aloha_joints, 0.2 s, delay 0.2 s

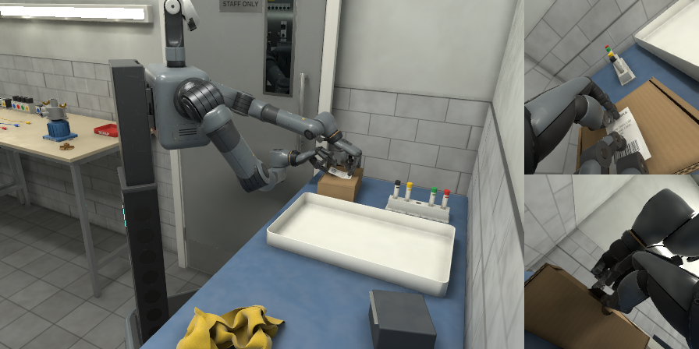R joints 28 11 -56 67 -65 -101 100, 605 -136 98, 56 -68 -48, 35 -32 88, 18, tips 17 27 124, 25 62 125, 6 62 125, -13 40 66. L joints 68 8 -69 60 49 -41 27, 659 -190 84, 8 -10 -99, -70 70 -13, 0, tips 11 -49 120, 23 -43 121, 6 -44 68, -13 -41 61. Torso joints 707. Base. Camera -208 -1314 639, 37 85 -38, 92 -39 2
[1.181, 0.145, -1.212, 1.056, 0.852, -0.723, 0.471, 0.00, 0.011, -0.049, 0.120, 0.023, -0.043, 0.121, 0.006, -0.044, 0.068, -0.013, -0.041, 0.061, 0.496, 0.192, -0.971, 1.168, -1.141, -1.770, 1.748, 0.19, 0.017, 0.027, 0.124, 0.025, 0.062, 0.125, 0.006, 0.062, 0.125, -0.013, 0.040, 0.066, 0.707, 0.000, 0.000, 0.000]

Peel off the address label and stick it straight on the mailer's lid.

[1.181, 0.136, -1.214, 1.036, 0.861, -0.716, 0.461, 0.00, 0.012, -0.045, 0.121, 0.024, -0.046, 0.123, 0.006, -0.044, 0.068, -0.013, -0.041, 0.061, 0.476, 0.138, -1.004, 1.184, -1.176, -1.830, 1.721, 0.16, 0.016, 0.031, 0.123, 0.025, 0.062, 0.125, 0.006, 0.062, 0.125, -0.013, 0.040, 0.066, 0.706, 0.000, 0.000, 0.000]
